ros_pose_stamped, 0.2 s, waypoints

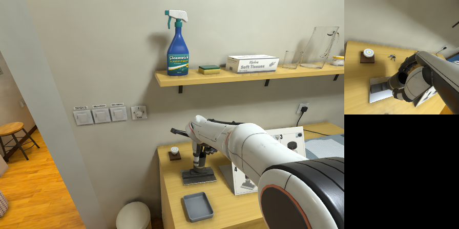R 651 161 1023, 0 1 -100, 96 -28 -1, 66, tips 21 23 177, 34 110 178, 9 110 178, -14 57 94, -31 56 85. Base. Camera 31 176 1599, 86 18 -48, 20 -98 0
pose: {position: {x: 0.6513, y: 0.1614, z: 1.0230}, orientation: {x: -0.801, y: -0.599, z: -0.001, w: 0.005}}
gripper: {position: 0.0662}
thumb: {thumb_x: 0.0212, thumb_y: 0.0225, thumb_z: 0.1768}
index: {index_x: 0.0337, index_y: 0.1098, index_z: 0.1777}
middle: {middle_x: 0.0092, middle_y: 0.1102, middle_z: 0.1777}
ring: {ring_x: -0.0142, ring_y: 0.0568, ring_z: 0.0941}
little: {little_x: -0.0307, little_y: 0.0559, little_z: 0.0849}
base: {forward: 0.0000, left: 0.0000, turn_left: 0.000}

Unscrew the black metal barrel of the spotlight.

pose: {position: {x: 0.6537, y: 0.1599, z: 1.0230}, orientation: {x: -0.886, y: -0.463, z: 0.002, w: -0.002}}
gripper: {position: 0.0669}
thumb: {thumb_x: 0.0211, thumb_y: 0.0222, thumb_z: 0.1769}
index: {index_x: 0.0336, index_y: 0.1098, index_z: 0.1777}
middle: {middle_x: 0.0092, middle_y: 0.1104, middle_z: 0.1777}
ring: {ring_x: -0.0143, ring_y: 0.0568, ring_z: 0.0942}
little: {little_x: -0.0301, little_y: 0.0559, little_z: 0.0845}
base: {forward: 0.0004, left: 0.0002, turn_left: 0.000}
